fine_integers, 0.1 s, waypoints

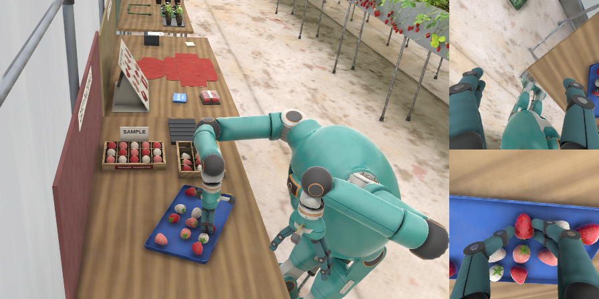R 477 6 32, 0 0 -100, 46 89 0, 27, tips 0 -24 145, 12 20 147, -12 21 146. L 376 412 225, 0 0 -100, 59 -81 0, 126, tips 0 75 145, 12 -74 147, -12 -74 147. Camera 905 1157 1027, -32 -81 -50, -94 32 8
47679,605,3174,-7346,-30503,-4,2729,0,-2384,14505,1152,1962,14667,-1151,2147,14626,37644,41220,22542,29813,9792,-16,12610,0,7514,14545,1151,-7404,14655,-1151,-7404,14655

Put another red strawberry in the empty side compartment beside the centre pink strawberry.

47639,420,5202,-7487,-30478,-7,2386,0,-2168,14446,1151,1847,14660,-1152,1974,14578,37633,41146,22528,29842,9763,-19,12610,0,7514,14544,1152,-7404,14655,-1151,-7404,14655
